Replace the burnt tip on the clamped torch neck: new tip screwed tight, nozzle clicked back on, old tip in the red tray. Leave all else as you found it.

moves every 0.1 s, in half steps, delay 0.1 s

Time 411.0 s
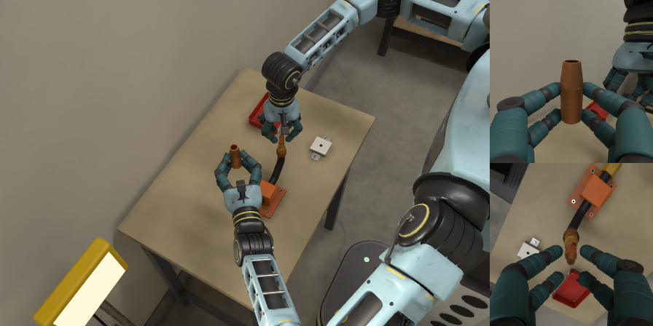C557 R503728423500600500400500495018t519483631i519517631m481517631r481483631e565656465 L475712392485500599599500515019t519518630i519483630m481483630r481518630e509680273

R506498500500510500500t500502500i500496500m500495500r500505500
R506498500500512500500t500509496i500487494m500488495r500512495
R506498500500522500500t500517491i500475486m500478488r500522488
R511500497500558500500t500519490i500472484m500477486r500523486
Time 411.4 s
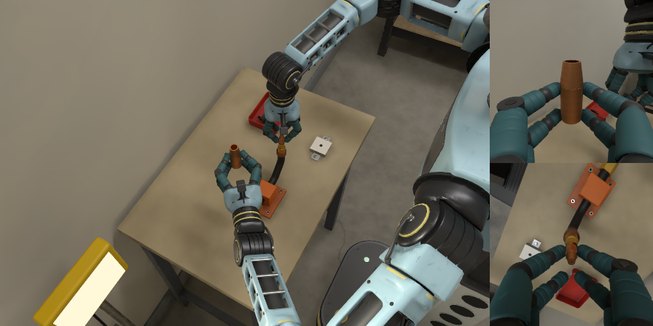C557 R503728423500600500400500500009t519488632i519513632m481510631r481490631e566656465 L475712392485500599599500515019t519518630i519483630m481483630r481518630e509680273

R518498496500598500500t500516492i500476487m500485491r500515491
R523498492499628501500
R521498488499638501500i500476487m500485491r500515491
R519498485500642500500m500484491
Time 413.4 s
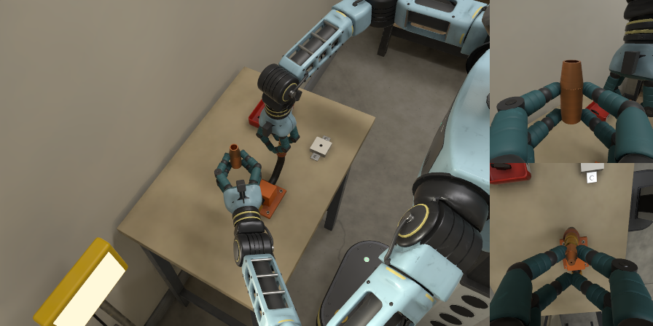C557 R500728415500600500572500431006t518489631i519512631m481505628r481495628e561658460 L475712393485500599599500515019t519518630i519483630m481483630r481518630e509680273

R497498523500644500500
R502498523500644500500i500475486r500516491
R507498521500636500500
R507498516500596500500
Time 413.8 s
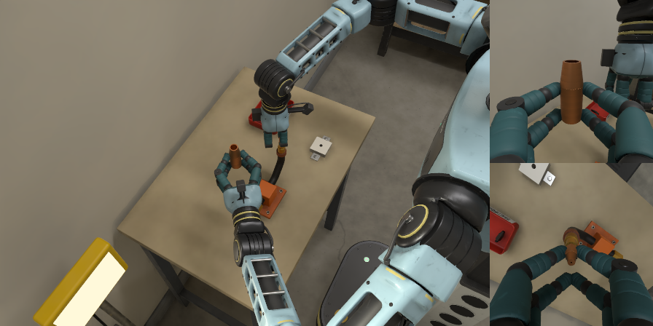C557 R499728419500600500495500400006t518489631i519511631m481505628r481495628e562658461 L475712393485500599599500515019t519518630i519483630m481483630r481518630e509680273

hold
hold
R503498500500504500500
hold
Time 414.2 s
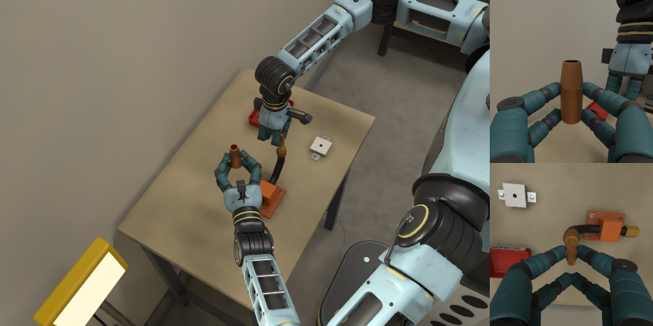C557 R499728421500600500455500411006t518489631i519511631m481505628r481495628e563658462 L475712392485500599599500515019t519518630i519483630m481483630r481518630e509680273

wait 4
R501496499
hold
hold
R501496499500498500500t500508497i500487494m500492496r500508496
R501496499500496500500t500501500i500501500m500501500r500501500
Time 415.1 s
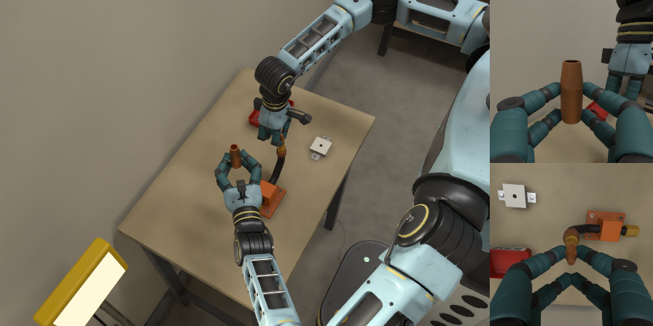C557 R499728421500600500455500411007t518489631i519511631m481505628r481495628e562658462 L475712393485500599599500515019t519518630i519483630m481483630r481518630e509680273

R501496499500494500500t500498500i500502500m500502500r500498500
R501496499500492500500t500496500i500504500m500504500r500496500
R503498497500488500500i500504500m500503500r500496500
R503498497500478500500
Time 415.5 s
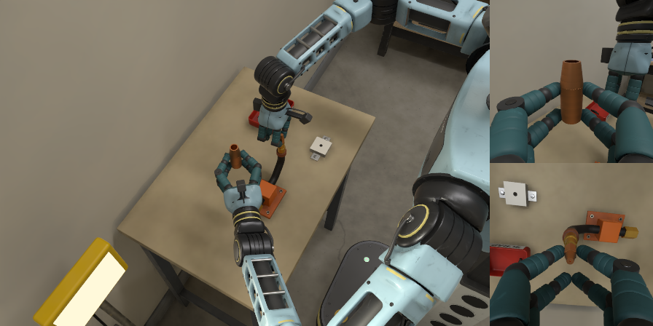C557 R499728420500600500458500409013t518485631i519514631m481508628r481492628e562658461 L475712392485500599599500515019t519518630i519483630m481483630r481518630e509680273

R503500492500442500500r500498500
R502500484500402500500t500499500m500504501r500496501
R503500480500372500500i500501500m500506502r500495502
R506498477500360500500t500499500m500506502r500494502
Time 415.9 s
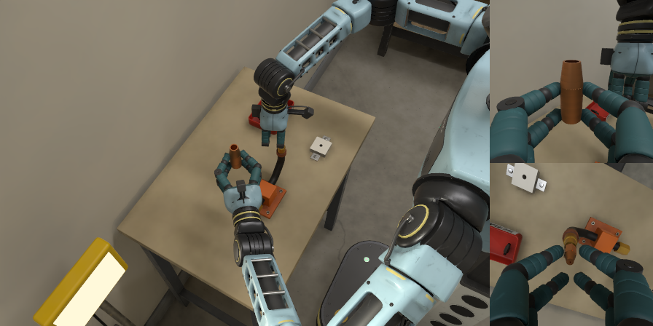C557 R499728418500600500496500400017t518483631i519517631m481511629r481488629e562658461 L475712393485500599599500515019t519518630i519483630m481483630r481518630e509680273

R510498479500358500500m500505502
R516498482499356501500r500497501
R520498486499356501500r500498501
R523500489500356503500
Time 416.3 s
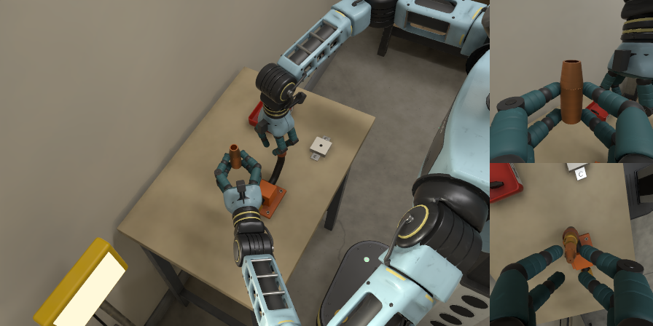C557 R500728415500600500572500431018t518483631i519517631m481517631r481484631e561658460 L475712392485500599599500515019t519518630i519483630m481483630r481518630e509680273

R524500493501358501500
R526500498501358501500
R525498503500358500500e507490510
R524498507500356500500
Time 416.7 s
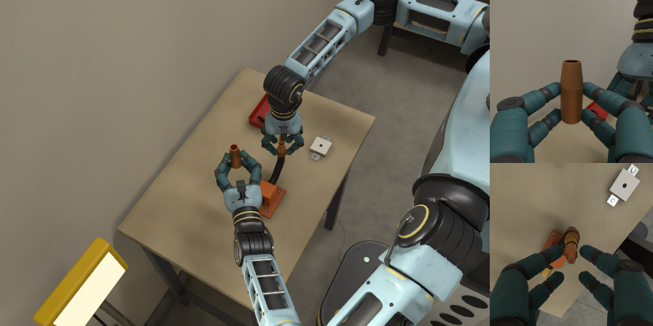C557 R503728414499600500600501499019t518483631i519517631m481517631r481483631e562658461 L475712393485500599599500515019t519518630i519483630m481483630r481518630e509680273

R522498512500356500500
R521500516500356500500
R517500520500356500500
R512500521500356500500
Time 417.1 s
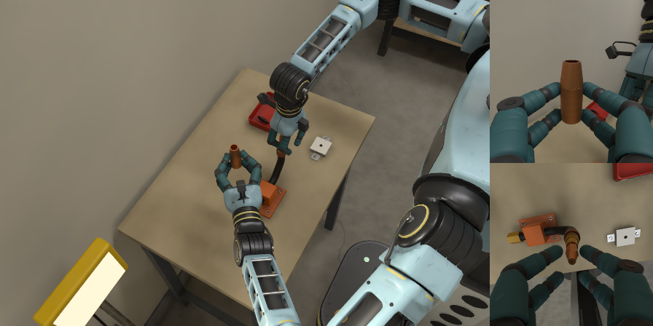C557 R507728416500600500558501581019t518483631i519517631m481517631r481483631e564657464 L475712392485500599599500515019t519518630i519483630m481483630r481518630e509680273

R508498523500358500500
R502498523500358500500
R497498523500356500500
R493500521500356500500
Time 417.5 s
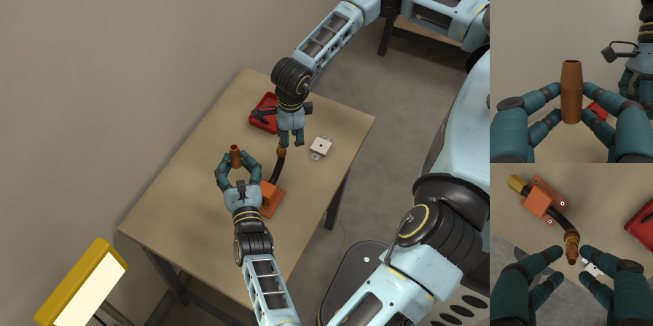C557 R508728419500600500477500597019t518483631i519517631m481517631r481483631e566657466 L475712392485500599599500515019t519518630i519483630m481483630r481518630e509680273

R490500518500356500500
R487500515499356501500
R483498511500356503500
R483498508500364503500e492494491
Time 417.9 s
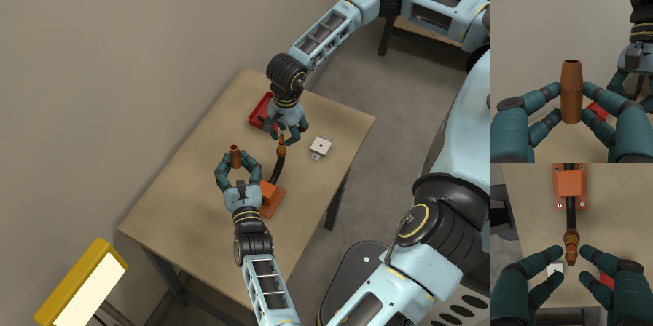C557 R505728422501600499411501546019t518483631i519517631m481517631r481483631e567657466 L475712392485500599599500515019t519518630i519483630m481483630r481518630e509680273

R487498504501404501500e489494488
hold
hold
R503500500500496500500
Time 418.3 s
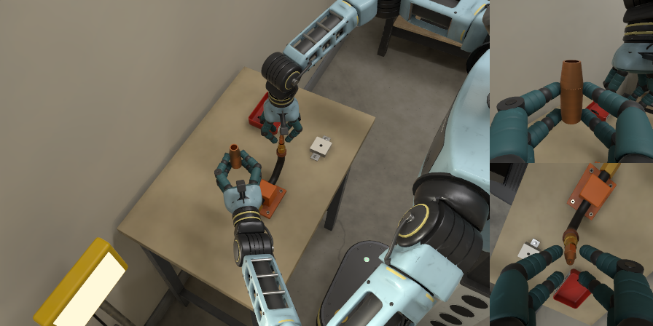C557 R503728423500600500400500496019t518483631i519517631m481517631r481483631e565656465 L475712392485500599599500515019t519518630i519483630m481483630r481518630e509680273

hold
Lt499474488i501540473m501540472r501459472
hold
R503498500500502500500t500505500i500494500m500495500r500505500
R506498500500504500500
R506498500500506500500t500505500m500495500r500505500
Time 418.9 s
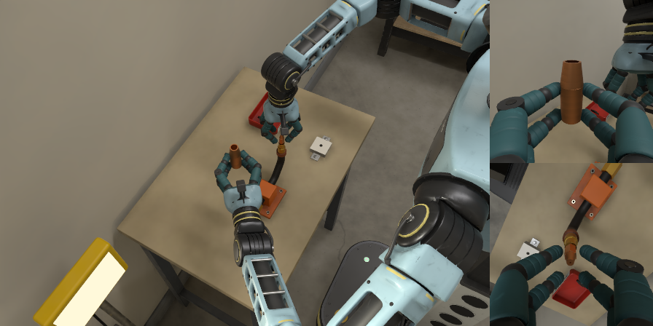C557 R503728423500600500400500495017t518483631i519517631m481516631r481483631e565657465 L475712392485500599599500515019t518518630i519483630m481482630r481518630e509680273

R504498501500508500500t500501500i500499500m500499500r500501500
R504498501500510500500t500510495i500484492m500485493r500515493
R504498501500512500500t500519490i500471483m500473484r500527484
R510498499499538501500t500522487i500467478m500469480r500531480
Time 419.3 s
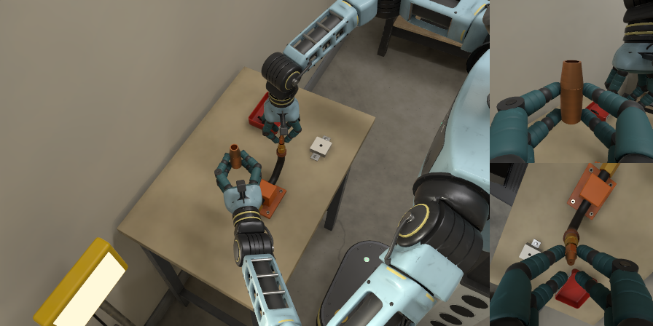C557 R503728423501600500400501499009t518487631i519512631m481511630r481489631e565656465 L475712392485500599599500515019t518518630i519483630m481482630r481518630e509680273

R517498497499580501500t500521489i500469480m500476484r500524484
R520498495500616500500t500522488i500467479m500475483r500525483
R521498490500634500500t500523488i500466477m500474482r500527482
R520496486500642500500
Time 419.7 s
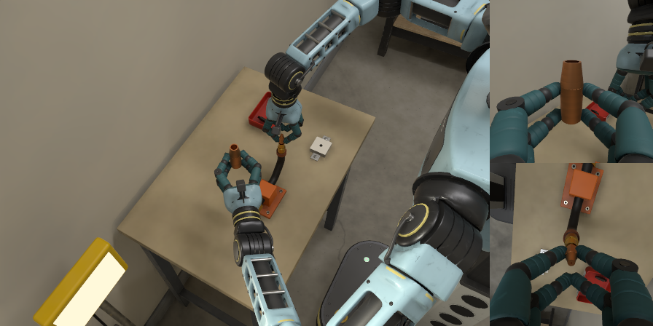C557 R505728423500600500407500537006t518489630i519511630m481505628r481495628e566657466 L475712393485500599599500515019t518518630i519483630m481482630r481518630e509680273

R519498482500644500500
R513498479500644500500
R509498478499644501500e494498494
R505498476499644501500e492494491
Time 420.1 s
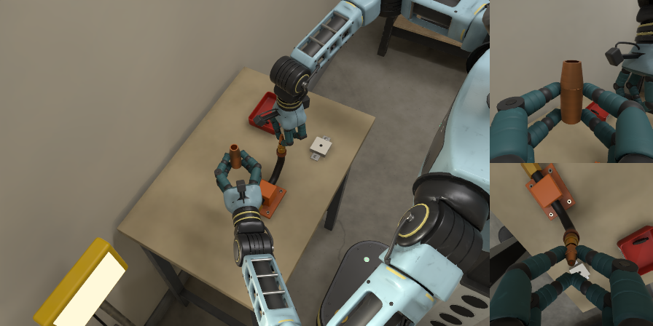C557 R508728420500600500466500594006t518489630i519511630m481505628r481495628e567657466 L475712393485500599599500515019t518518630i519483630m481482630r481518630e509680273

R500496477499644501500t500521489i500467479m500475483r500525483
R496496479499642499500
R492496480499642499500
R486498483500644500500
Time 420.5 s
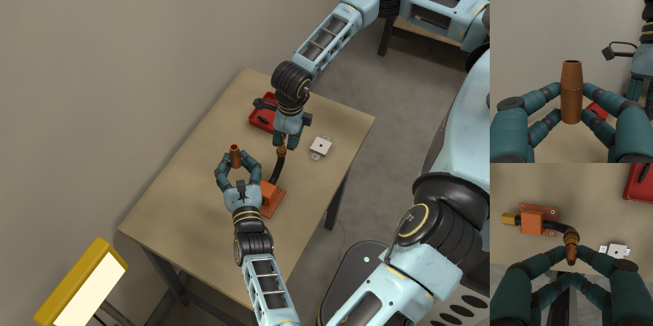C557 R507728416500600500549500587006t518489630i519511630m481505628r481495628e565656465 L475712393485500599599500515019t518518630i519483630m481482630r481518630e509680273

R485498487500644500500
R483498491501644501500
R482498495499642501500
R480498500501642501500
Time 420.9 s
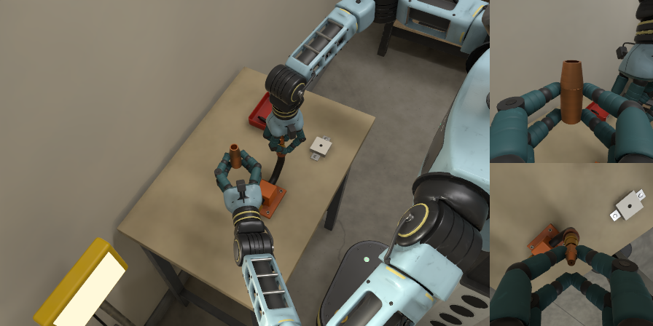C557 R504728414500600500598500520006t518489630i519511630m481505628r481495628e562657462 L475712393485500599599500515019t518518630i519483630m481482630r481518630e509680273

R480496505500644500500
R484498510500644500500
R486498514500644500500
R488498517501644501500
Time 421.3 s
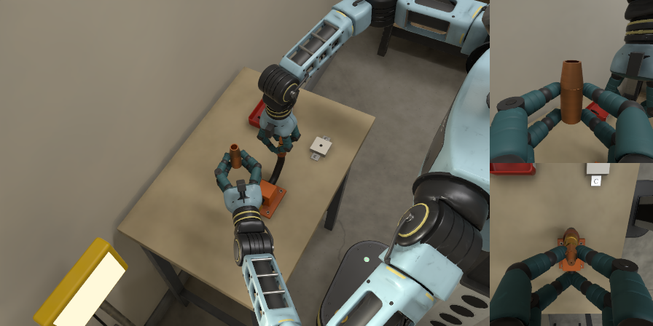C557 R501728415500600500579500439006t518489630i519511630m481505628r481495628e561658460 L475712393485500599599500515019t518518630i519483630m481482630r481518630e509680273

R494496520501644501500e501498501
R498496521500644500500e501494504
R502498523500644500500
R504498518500618500500
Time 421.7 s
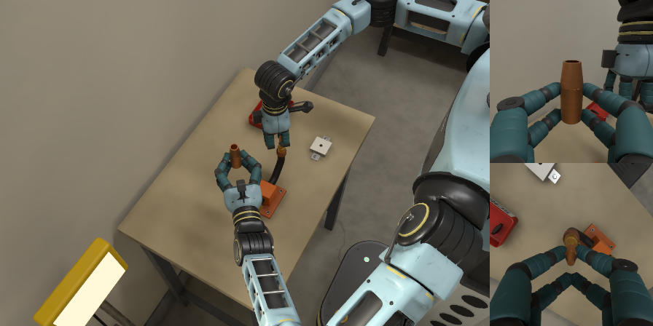C557 R499728418500600500506500400006t518489630i519511630m481505628r481495628e561658460 L475712393485500599599500515019t518518630i519483630m481482630r481518630e509680273

R504496510500572500500i500468480m500476484r500524484
hold
hold
R501498501500502500500
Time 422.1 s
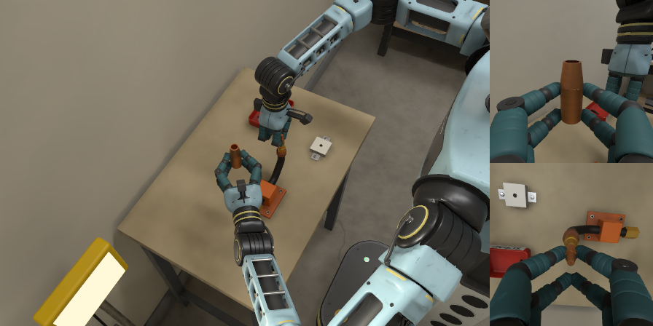C557 R499728420500600500455500410006t518489630i519511630m481505628r481495628e562658461 L475712393485500599599500515019t518518630i519483630m481482630r481518630e509681272

hold
Rt500516492i500475486m500481489r500519489
R501496499500498500500t500505498i500491496m500493497r500507497
R501496499500494500500t500499500i500501500m500501500r500499500
R501498499500492500500t500497500i500503500m500503500r500497500
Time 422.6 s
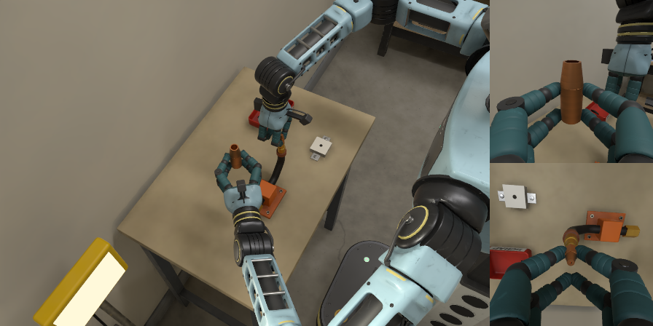C557 R499728420500600500455500411007t518488630i519511630m481505628r481495628e562658461 L475712393485500599599500515019t518518630i519483630m481482630r481518630e509681272

R501498499500490500500t500497500i500504500m500504500r500496500
R501498499500488500500
R501498499500480500500
R502500493500442500500
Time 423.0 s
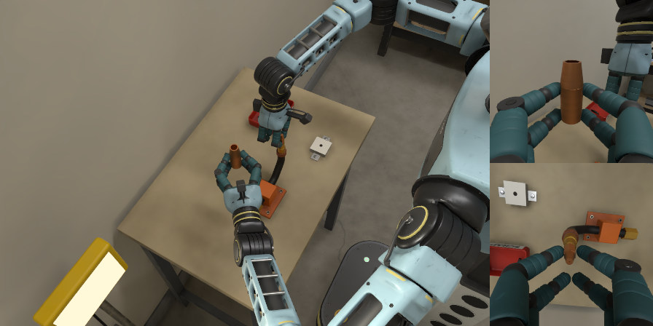C557 R499728420500600500460500409014t518484631i519514631m481509628r481491628e562658461 L475712392485500599599500515019t518518630i519483630m481482630r481518630e509681272

R502500484500402500500i500501500m500502500r500498500
R503500480500372500500i500502500m500504501r500496501
R507498479500360503500t500499500m500506502r500494502
R512498480500358503500
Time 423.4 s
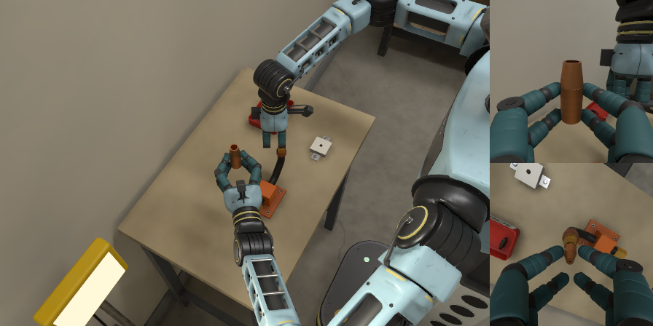C557 R499728418500600500506500400016t518484631i519516631m481511629r481489629e561658460 L475712393485500599599500515019t518518630i519483630m481482630r481518630e509681272

R516498482500356500500
R520498483500356500500m500503501r500497501
R523500486500356500500
R524500493500358500500
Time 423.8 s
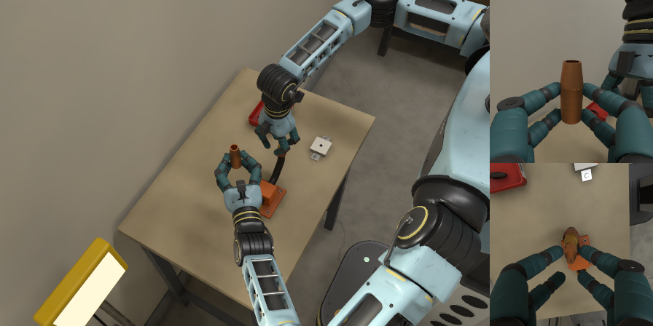C557 R500728415500600500572500431018t518483631i519517631m481515630r481485630e561658460 L475712392485500599599500515019t518518630i519483630m481482630r481518630e509681272

R526500498500358500500t500499500
R525498503500358500500
R525498509499356501500
R522498512499356501500
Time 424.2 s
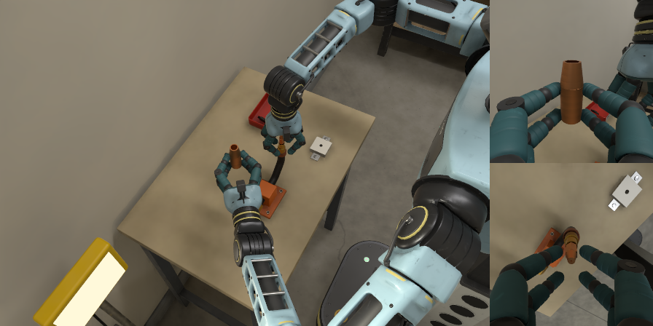C557 R504728414500600500598500520019t518482631i519517631m481517631r481483631e563658462 L475712392485500599599500515019t518518630i519483630m481482630r481518630e509681273

R520498517500356500500e511490514
R515500519501356501500
R512500521501356501500
R508498523500358500500
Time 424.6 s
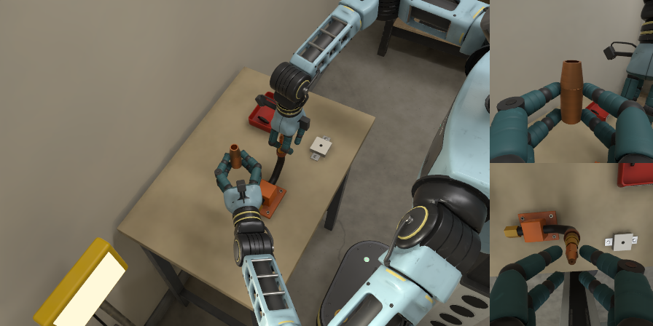C557 R507728416500600500558500581019t518482631i519517631m481517631r481483631e565657465 L475712393485500599599500515019t518518630i519483630m481482630r481518630e509681272

R504498524500358500500
R497498523500358500500
R493500521500356500500
R488500517500356500500
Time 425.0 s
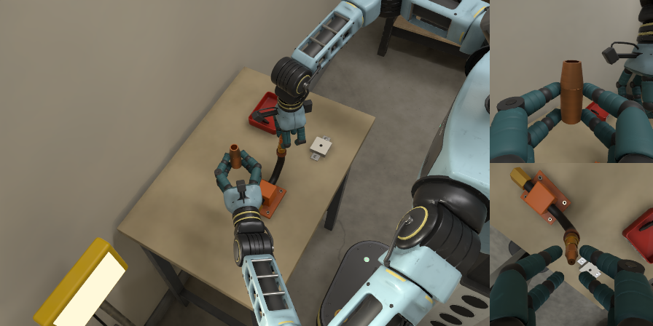C557 R508728420500600500467500594019t518482631i519517631m481517631r481483631e567657467 L475712393485500599599500515019t518518630i519483630m481482630r481518630e509681272

R487500515500356500500
R484498510500356500500
R483498508500364500500
R487500504500404500500
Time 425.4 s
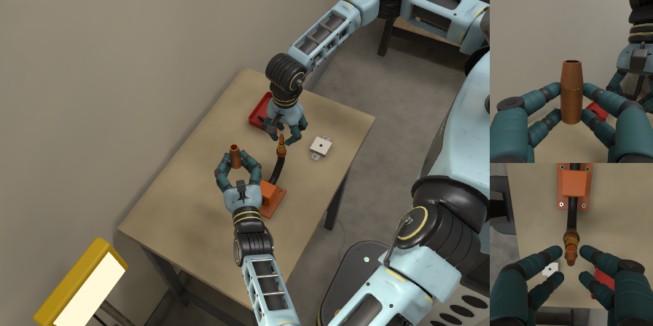C557 R505728422500600500407501537019t518482631i519517631m481517631r481483631e566658466 L475712392485500599599500515019t518518630i519483630m481482630r481518630e509681272

R496500501501450501500
hold
hold
hold
